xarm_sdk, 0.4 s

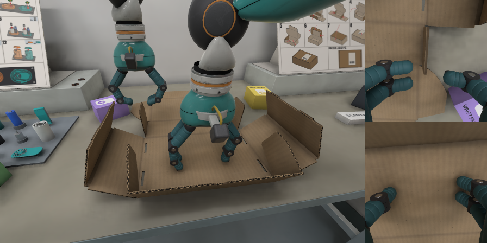R 420 -40 19, 1 1 -100, -11 99 1, 80, tips 0 -49 146, 12 48 147, -12 48 147. L 560 107 69, -6 -1 -100, -13 99 0, 35, tips 0 29 130, 12 -23 131, -12 -23 131. Base. Head 0 33. Camera 196 0 253, 84 0 -55, 0 -100 0
right.set_servo_cartesian([420.3, -39.7, 18.9, 179.3, 0.4, -173.5])
right.set_gripper_position(536)
right.move_thumb(0.0, -49.1, 145.6)
right.move_index(11.5, 47.7, 146.6)
right.move_middle(-11.5, 47.5, 146.8)
left.set_servo_cartesian([560.0, 106.5, 69.2, -180.0, -3.7, -172.7])
left.set_gripper_position(238)
left.move_thumb(0.0, 29.2, 129.9)
left.move_index(11.5, -23.2, 130.9)
left.move_middle(-11.5, -23.2, 130.7)
base.move(0.0, 0.0, 0.0)
head.move(0.0, 33.2)

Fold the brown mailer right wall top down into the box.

right.set_servo_cartesian([419.3, -40.8, 7.0, 180.0, 0.0, -173.6])
right.set_gripper_position(554)
right.move_thumb(0.0, -48.1, 146.2)
right.move_index(11.5, 51.1, 147.4)
right.move_middle(-11.5, 52.6, 146.7)
left.set_servo_cartesian([560.9, 107.6, 42.1, -179.9, -3.7, -172.7])
left.set_gripper_position(143)
left.move_thumb(0.0, 21.8, 129.8)
left.move_index(11.5, -15.3, 130.9)
left.move_middle(-11.5, -15.3, 130.7)
base.move(-0.1, -0.1, 0.0)
